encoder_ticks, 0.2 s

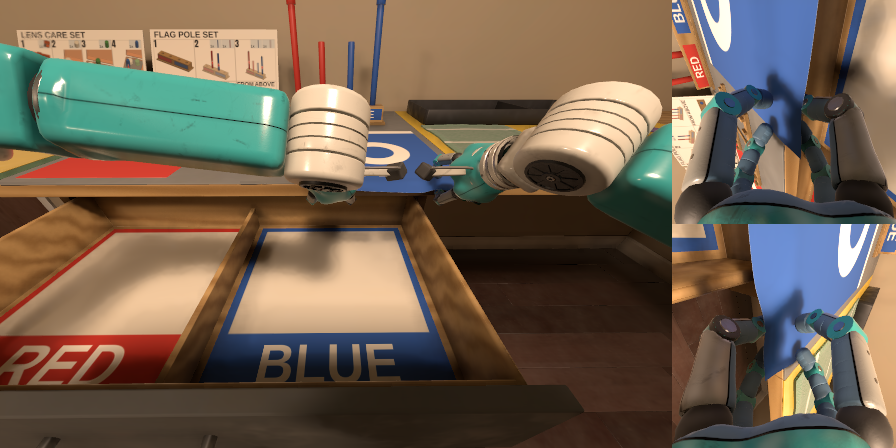R joints 26 33 -37 115 -1 -73 97, 537 -204 822, 82 1 -57, 42 -69 59, 32, tips 0 -21 123, 22 0 123, 0 25 123, -21 0 123. L joints 67 18 -81 95 9 -87 141, 534 8 823, 83 0 -56, -40 -70 -59, 29, tips 0 18 123, 22 0 123, 0 -24 123, -20 0 124. Torso joints 394. Base. Head 0 36. Camera 165 0 1001, 81 0 -59, 0 -100 0
2343,2422,1627,3358,2037,1213,3152,32,0,-21,123,22,0,123,0,25,123,-21,0,123,2810,2256,1131,3131,2151,1063,3649,29,0,18,123,22,0,123,0,-24,123,-20,0,124,394,0,0,2048,2048,2458

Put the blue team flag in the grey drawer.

2347,2429,1619,3362,2038,1210,3162,25,0,-16,123,17,0,123,0,21,123,-16,0,123,2811,2257,1132,3136,2152,1059,3649,20,0,12,123,17,0,123,0,-20,124,-14,0,124,395,0,0,2048,2048,2458
